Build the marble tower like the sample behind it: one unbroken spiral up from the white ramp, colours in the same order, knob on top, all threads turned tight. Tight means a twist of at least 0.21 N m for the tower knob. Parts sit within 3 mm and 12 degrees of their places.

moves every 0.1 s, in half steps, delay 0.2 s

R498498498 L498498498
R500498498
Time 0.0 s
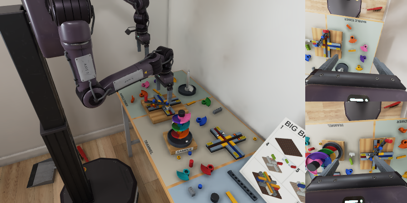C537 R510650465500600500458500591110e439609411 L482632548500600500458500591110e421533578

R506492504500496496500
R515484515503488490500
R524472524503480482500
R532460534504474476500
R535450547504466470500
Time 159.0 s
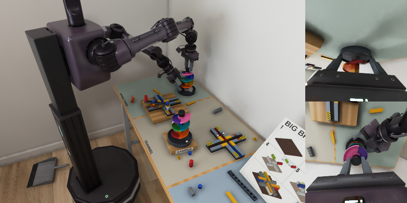C537 R554660550500600500449500586031e514576488 L547694553561576477535500594085e438607581

hold
hold
hold
R498500498500514500500
R498500498500528500500
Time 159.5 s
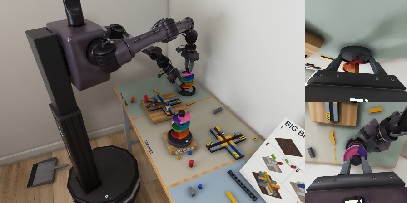C537 R554660550500600500446500584031e514576489 L547694553561576477535500594085e438607581

R496500498500534500500 L494514500
R496500498500530500500
R496500500500518500500
R496500500500508500500
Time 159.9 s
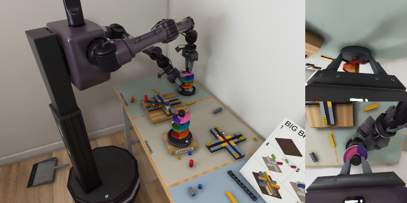C537 R554660550500600500462500593031e514577488 L547694553561576477535500594085e438607581

hold
hold
R496500500500502500516
R496500500502502500500
hold
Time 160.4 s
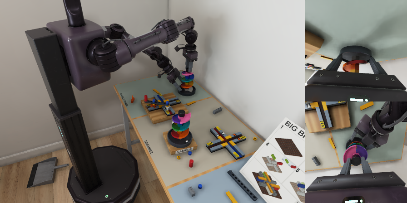C537 R554660550500600500467500594031e514577488 L547694553561576477535500594085e438607581

R496496500
R498484498 L492502501
R500468496500500500524 L486488503
R498446496e485468511 L474462506
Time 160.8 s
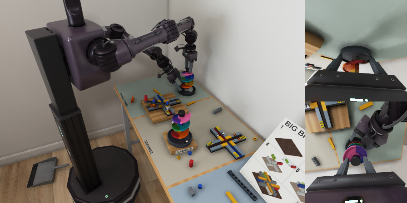C537 R554660550500600500468500595047e515577488 L547694553561576477535500594085e438607581

R494426498e477452514 L461438511
R490416497e473452518 L451432517
R492422497e470462522 L449438516
R496442498e472472522 L451442517
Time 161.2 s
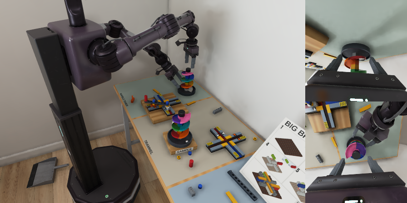C537 R555647550500600500467500595071e511567488 L541685555560577478535499594085e431599590

R498464498 L453448517
R498482496 L461462513
L473474508
L486486503
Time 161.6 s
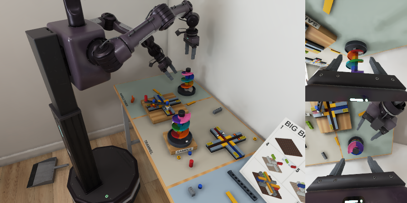C537 R554635550500600500467500595071e508561490 L531673559560577478534499594085e421592598

hold
hold
hold
hold
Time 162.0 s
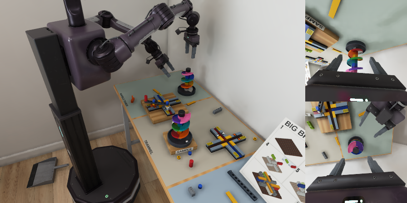C537 R555635550500600500467500595071e508561490 L528671560560577478535500594085e419591600

hold
R494500496 L498500498
hold
hold
hold
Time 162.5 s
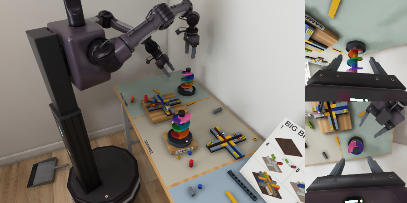C537 R554635550500600500467500595071e508561489 L528671560560577478535500594085e420591599

L498498498
R494500496
hold
hold
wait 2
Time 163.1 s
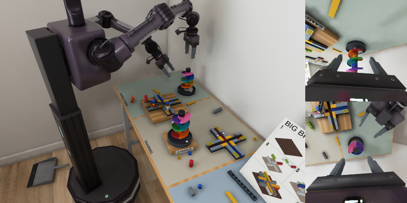C537 R554635550500600500467500595071e508561489 L528671559560577478535500594085e420591599

hold
hold
hold
hold
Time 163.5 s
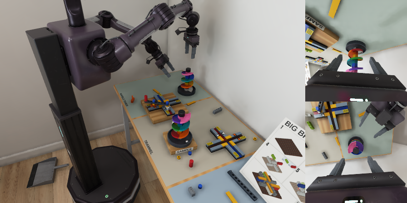C537 R554635550500600500467500595071e508561489 L528671559560577478535500594085e420591599

hold
hold
hold
hold
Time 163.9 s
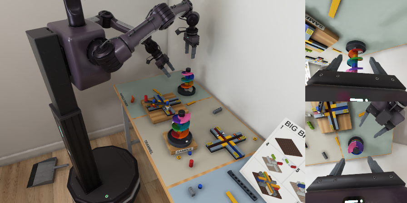C537 R554635550500600500467500595071e508561489 L528671559560577478535500594085e420591599

done
